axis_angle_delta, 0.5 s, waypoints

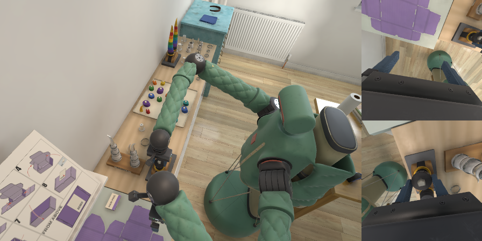R 630 250 154, -1 -1 -100, 100 -4 -1, 50. L 544 524 349, 0 0 -100, 0 -100 0, 110. Base. Camera 502 733 1102, 7 -63 -77, -97 -23 10

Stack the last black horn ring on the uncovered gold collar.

right position: 0.0 0.0 -0.6; rotation: 0.96 -0.23 -0.13 0.2; gripper: 4.0
left position: 0.0 0.0 0.0; rotation: 0.39 -0.87 -0.29 0.1
base: 0.0 0.0 0.0
